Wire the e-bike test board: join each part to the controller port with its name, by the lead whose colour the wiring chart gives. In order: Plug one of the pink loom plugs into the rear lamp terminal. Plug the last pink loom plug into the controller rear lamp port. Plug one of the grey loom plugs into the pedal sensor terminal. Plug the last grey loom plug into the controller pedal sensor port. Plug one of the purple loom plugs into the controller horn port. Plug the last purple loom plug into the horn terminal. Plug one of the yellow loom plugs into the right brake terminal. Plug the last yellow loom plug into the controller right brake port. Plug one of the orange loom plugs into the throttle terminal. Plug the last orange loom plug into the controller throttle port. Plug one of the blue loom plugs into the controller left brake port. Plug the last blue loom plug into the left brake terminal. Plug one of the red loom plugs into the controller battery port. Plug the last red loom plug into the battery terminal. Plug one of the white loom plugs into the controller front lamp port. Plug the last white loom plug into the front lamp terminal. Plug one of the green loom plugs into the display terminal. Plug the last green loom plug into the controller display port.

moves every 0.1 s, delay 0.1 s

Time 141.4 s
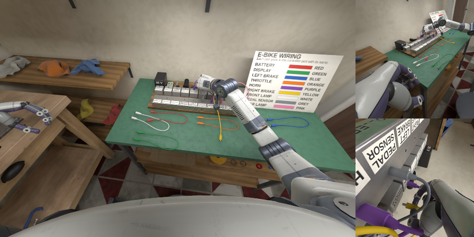C552 R540612405523550583404500526002t518534607i521556608m507545562r490544556l478542550e594607293 L377589311550584478440515421024t515472624i521434625m504434625r488433622l473431609e360550227

R501501501502499506500
R501502502503499512500
R502504502504500515500
R502504502504500515500
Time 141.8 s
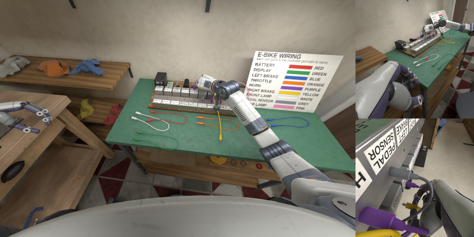C552 R540612406516550585404488526002t518534607i521556608m507545562r490544556l478542550e595609291 L377589311550584478440515421024t515472624i521434625m504434625r488433622l473431609e360550227

R502505501503500510500
R502505501
R500504500
R499505500
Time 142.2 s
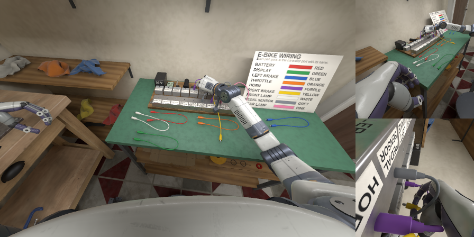C552 R541614406512549586406479525002t518534607i521556608m507545562r490544556l478542550e595610289 L377589311550584478440515421024t515472624i521434625m504434625r488433622l473431609e360550227

R499504500
R500504500
hold
Rt501511494i500489493m500500501l501500501
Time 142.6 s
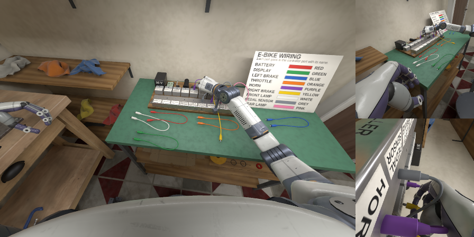C552 R541615406512549586406479525001t517534607i521556608m507545562r490544556l478542550e595610289 L377589311550584478440515422024t515472624i521434625m504434625r488433622l473431609e360550228

Rt502513493i501487492
Rt502515492i501485491
Rt502517490i501484489
Rt503519489i504482488
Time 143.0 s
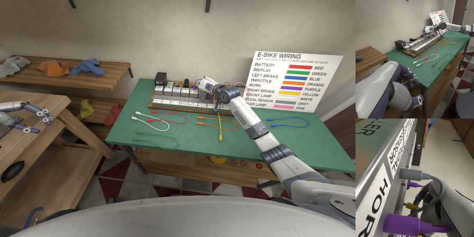C552 R541615406512549586406479525001t517534606i519556608m507545563r490544556l478542551e595610289 L377589311550584478440515422024t515472624i521434625m504434625r488433622l473431609e360550228

Rt503521487i504481486
R499503500i504480486
R498506499
R497508498
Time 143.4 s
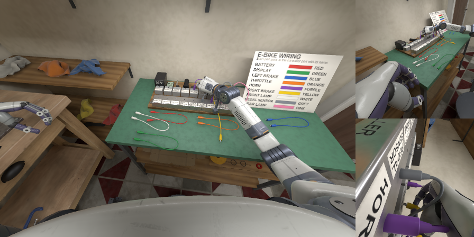C552 R541616406512549586406479525001t517534606i519555608m507545563r490544556l478542551e595611289 L377589311550584478440515422024t515472624i521434625m504434625r488433622l473431609e360550228

R497509498
R497509498
R497510498
R498511498
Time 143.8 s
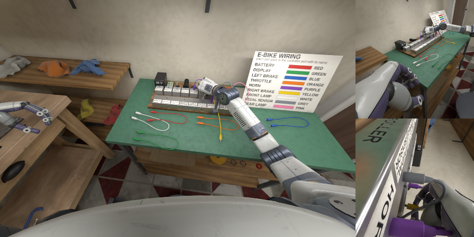C552 R540616405512548587406478525001t515535606i519556609m507545563r490544556l478542551e595611288 L377589311550584478440515422024t515472624i521434625m504434625r488433622l473431609e360550228

R499511498
R499511499
R499512499
hold
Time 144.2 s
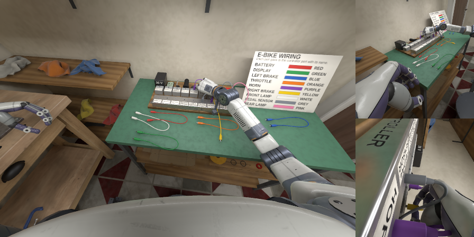C552 R540617405512548587406478525001t514535606i519556609m507545563r490544556l478542551e595612288 L377589311550584478440515422024t515472624i521434625m504434625r488433622l473431609e360550228

hold
R500512500
R500512500
R500513500
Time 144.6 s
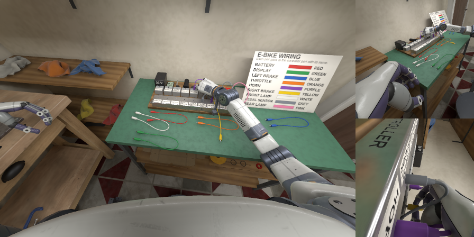C552 R540618405512549586406478525000t514535606i519556609m507545563r490544556l478542551e595612288 L377589311550584478440515422024t515472624i521434625m504434625r488433622l473431609e360550228

hold
R500510500
hold
hold
R500507500
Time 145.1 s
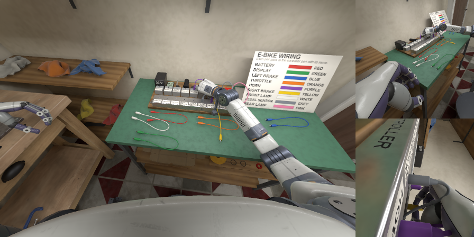C552 R540618405512549586406478525000t514535606i519556609m507545563r490544556l478542551e595612288 L377589311550584478440515422024t515472624i521434625m504434625r488433622l473431609e360550228

R500505500
R500502500
R500500500
R500497500
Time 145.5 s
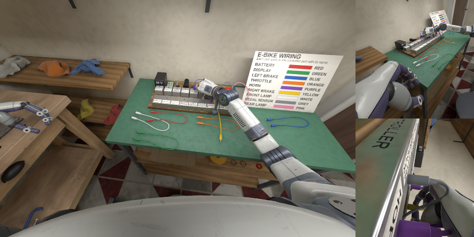C552 R540618405512549586406479525001t514535606i519556609m507545563r490544556l478542551e595612287 L377589311550584478440515421024t515472624i521434625m504434625r488433622l473431609e360550228

R500496500
R500496500t506522486
R500496500
hold
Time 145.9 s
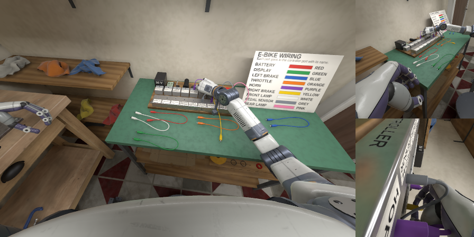C552 R540617404512549586406479525001t515534607i519555609m507545563r490544556l478542551e595611287 L377589311550584478440515421024t515472624i521434625m504434625r488433622l473431609e360550227

hold
R500500499500500500500
hold
hold
hold
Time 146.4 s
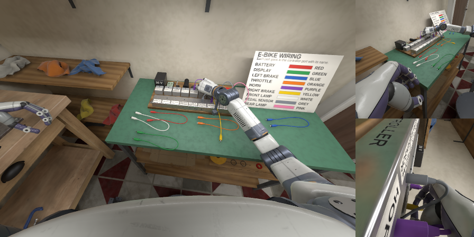C552 R540617405512549586405479525001t516534607i519555609m507545563r490544556l478542551e595611287 L377589311550584478440515421024t515472624i521434625m504434625r488433622l473431609e360550227

R500500500500500500500
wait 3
Rr500499500
Rt504515491i503488491m500499503r500498502l500499501
Rt502503498i500501497m500498507r500499503l501499503
Rt502494500i499510499m499499507r500498508l501498507
Rt502492501i499511500r500498507l500499505
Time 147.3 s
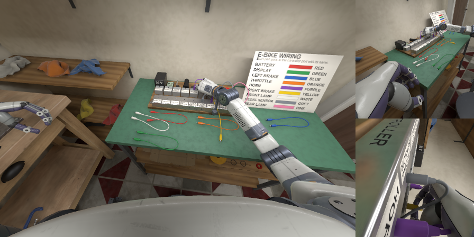C552 R540617405512549586405479525003t517533606i518559607m507543569r490542560l479540554e595611288 L377589311550584478440515421024t515472624i521434625m504434625r488433622l473431609e360550227

Rt501491502i499510501m500500502
Rt500495500i499503500m500500502r500500502l500500502
Rt500497499m500500504
R500499497i500499500r500500501
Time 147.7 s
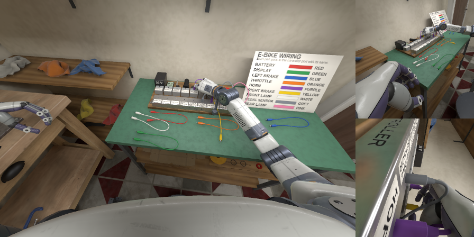C552 R540617405512549586405479525016t517525607i517567608m506543573r490541565l478540558e595611288 L377589311550584478440515422024t515472624i521434625m504434625r488433622l473431609e360550227

R499494489500500501500t500500499i500499500l500500501
R497487481499500501500
R496472477496500501500t500501500
R496459475493499501500t500502500
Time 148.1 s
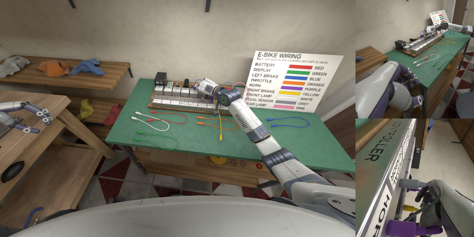C552 R539612399511551585406479525015t517525606i517567608m506543574r490540566l478540559e597612285 L377589311550584478440515421024t515472624i521434625m504434625r488433622l473431609e360550227

R497453469488499502500
R498458460482498502500
R500467449477498503500t500501500
R502478441475497504500e517484501
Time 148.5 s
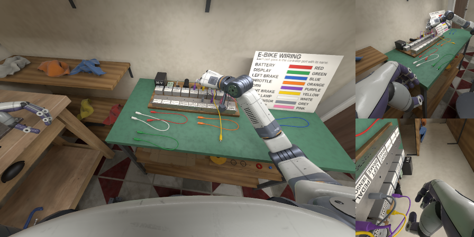C552 R538597384508568573406482527013t517527606i517567608m506543574r490540566l478540559e603606288 L377589311550584478440515421024t515472624i521434625m504434625r488433622l473431609e360550227

R504489436473497504500e518488496
R505496437472497504500e517489494
R508503443471497504500e516490493
R511509451471496504500
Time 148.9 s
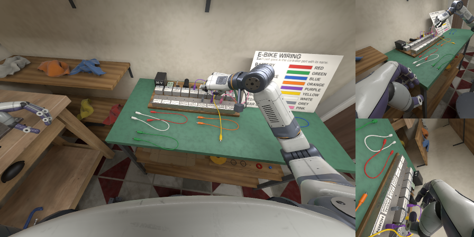C552 R540595359502589546405487529013t517527606i517567608m506543574r490540566l478540559e609601286 L377589311550584478440515421024t515472624i521434625m504434625r488433622l473431609e360550228

R514516460470496504500
R516520467471497504500
R518524473471497504500
R520528478471497504500
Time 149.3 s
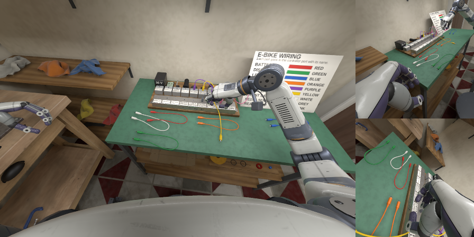C552 R546602344496599510405493529013t517527606i517567608m506543574r490540566l478540559e614600282 L377589311550584478440515421024t515472624i521434625m504434625r488433622l473431609e360550227

R520531481471496505500
R519534482472497504500
R518538483475497503500
R515539485479497503500
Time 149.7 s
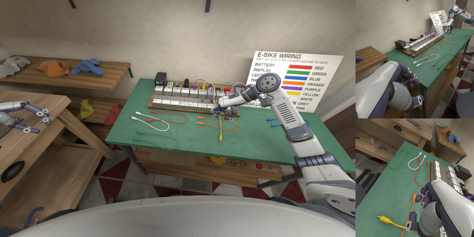C552 R553615335491596473404498526013t517527606i517567608m506543574r490540566l478540559e615601278 L377589311550584478440515421024t515472624i521434625m504434625r488433622l473431609e360550227

R511536489484498502500
R507528493490499501500
R504516497
R501506499499500500500
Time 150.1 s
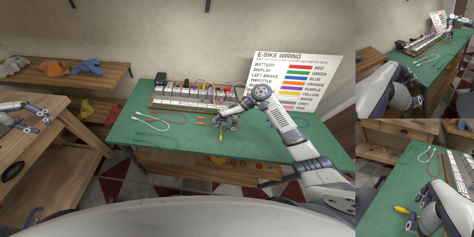C552 R557626331490590458403500525013t517527606i517567608m506543574r490540566l478540559e614604275 L377589311550584478440515421024t515472624i521434625m504434625r488433622l473431609e360550227

hold
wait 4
R500501501
hold
hold
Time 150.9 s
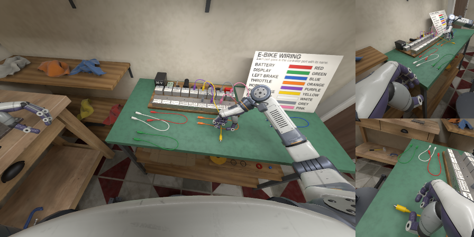C552 R556626332490590458403500525013t517527606i517567608m506543574r490540566l478540559e614604276 L377589311550584478440515422024t515472624i521434625m504434625r488433622l473431609e360550227

hold
R499502494
R497505488
R496510482499500500500
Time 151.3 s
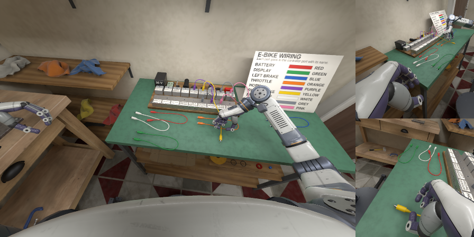C552 R556627330490590458403500525013t517527606i517567608m506543574r490540566l478540559e615604274 L377589311550584478440515421024t515472624i521434625m504434625r488433622l473431609e360550227

R496514482
R498517488
R499518495
R500515499
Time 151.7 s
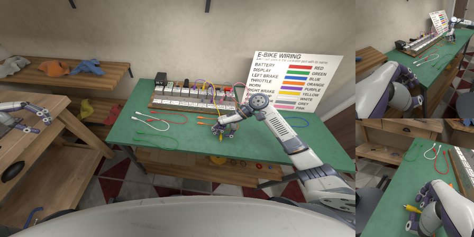C552 R555633325490590458403500525013t517527606i517567608m506543574r490540566l478540559e616606269 L377589311550584478440515422024t515472624i521434625m504434625r488433622l473431609e360550228

R500511500
R500506500
hold
hold
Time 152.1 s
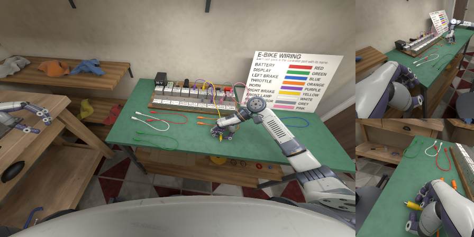C552 R555636325489590458403500525013t517527606i517567608m506543574r490540566l478540559e615607269 L377589311550584478440515422024t515472624i521434625m504434625r488433622l473431609e360550228

hold
hold
Rt500505500i501495500
hold
Ri500495500
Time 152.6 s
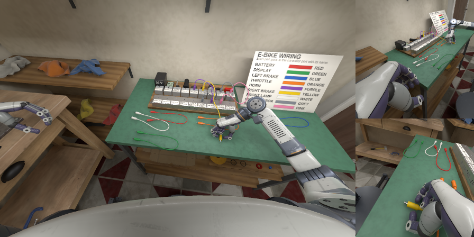C552 R555636325490590458403500525008t518530606i518563608m506543574r490540566l478540559e615607269 L377589311550584478440515421024t515472624i521434625m504434625r488433622l473431609e360550227

Ri500495500
hold
Rt500502500i501495500
Rt500503500i501495500
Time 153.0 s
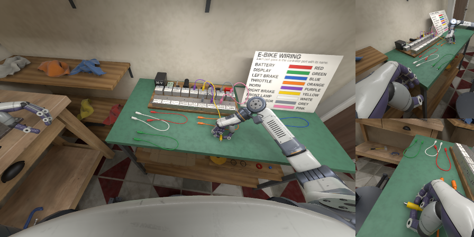C552 R555636325490590458403500525004t518532606i518559608m506543574r490540566l478540559e615607269 L377589311550584478440515422024t515472624i521434625m504434625r488433622l473431609e360550227

Rt500501500i500499500
Rt501506497i501494496m500500498r500500499l501500499
Rt501513492i502488491m500500497r500500497l501500498
Rt501514492i502487492m500500497l501500497
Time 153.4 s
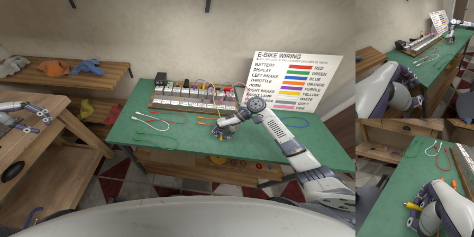C552 R555636325490590458403500525001t518534606i521557607m506543573r490540565l479540558e615607269 L377589311550584478440515422024t515472624i521434625m504434625r488433622l473431609e360550227

Rt501508496i500492496m500500497r500500497
Rt501509496i496491496m500500497r500500497l501500498
Ri497492496m500500497r500500497l500500498
Rm500500497r500500497l500500498
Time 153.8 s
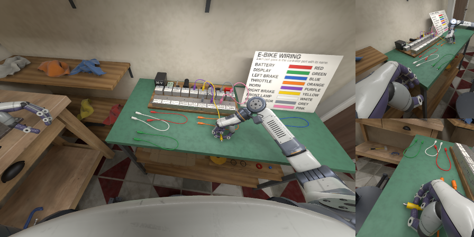C552 R555636325490590458403500525000t517535606i519556607m506543569r490540561l479540555e615607269 L377589311550584478440515422024t515472624i521434625m504434625r488433622l473431609e360550228

Rm500500497r500500497l500500498
Rm500500497r500501497l500501498
R500499500m500500497l500501498
R500492500l500501498
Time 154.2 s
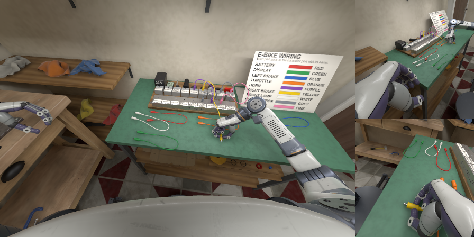C552 R555636325490590458403500525000t517535606i519556607m506544565r490541558l479541552e615607269 L377589311550584478440515422024t515472624i521434625m504434625r488433622l473431609e360550228

R499481501m500501498r500501499
R495467505504500499500
R489456510508500498500
R479448518514500497500r499501499l500501500
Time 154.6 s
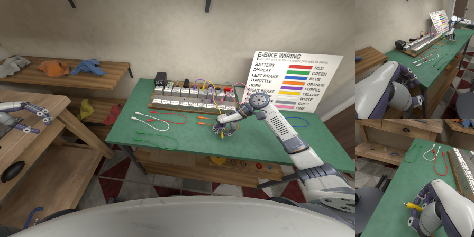C552 R553625327491592462403500525001t517535606i519556607m506544563r490542557l478541551e616604272 L377589311550584478440515422024t515472624i521434625m504434625r488433622l473431609e360550227

R470445526517500496500
R462449533520500495500e476492545
R457455538521500494500
R454463541522500494500i502491495m500501500r500501500
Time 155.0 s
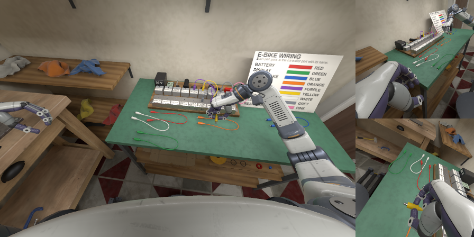C552 R540606339497599486403501525001t517535606i519556607m506544563r490542556l478542551e608600288 L377589311550584478440515422024t515472624i521434625m504434625r488433622l473431609e360550227

R453466542524500494500
R457473541526500494500t502511494i502489494
R462478539528500493500t502513493i502487493
R470485536529500493500t502515492i503486492
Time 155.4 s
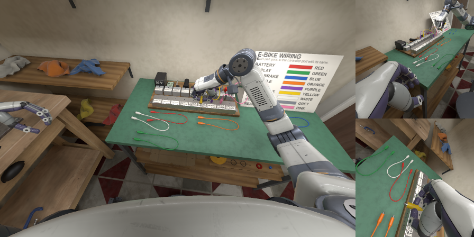C552 R524594356506598519403501525001t517535606i519556607m506545563r490543556l478542551e596595303 L377589311550584478440515422024t515472624i521434625m504434625r488433622l473431609e360550227

R476490533530501493500t502517490i503484490
R482495529530500493500t503519489i504483488
R486499527530500492500
R488503526530500492500
